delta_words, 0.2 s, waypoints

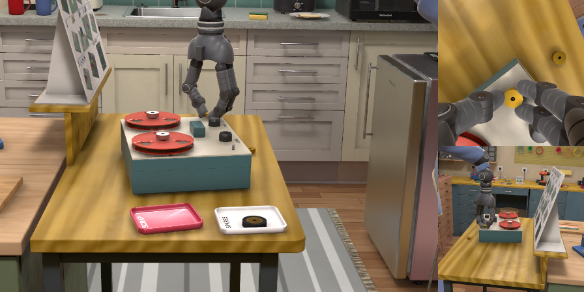R -13 410 1641, 1 100 0, 86 -1 -51, 12, tips 0 -19 176, 15 16 178, -15 16 177. Base. Camera 512, 1 29 96, 100 -2 0

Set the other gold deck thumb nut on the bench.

R left 1 near 2 ccw 25 close 12t500506497i500495498m500496499 B500500500
